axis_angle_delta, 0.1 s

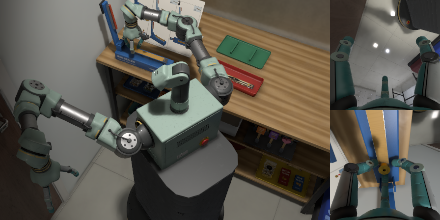R 628 -157 876, -1 -1 -100, 14 99 -1, 37, tips 0 -26 146, 23 13 146, -24 14 146. L 47 504 1051, 0 0 -100, 0 -100 0, 142, tips 0 82 147, 71 -41 147, -71 -41 147. Camera -587 496 2187, 49 -34 -80, -57 -82 1

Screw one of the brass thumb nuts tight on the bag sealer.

right position: 0.0 0.0 0.1; rotation: 0.01 0.00 1.00 33.7; gripper: 3.8; thumb: 0.0 0.0 0.0; index: 0.0 0.0 0.0; middle: 0.0 0.0 0.0
left position: 0.0 0.0 0.0
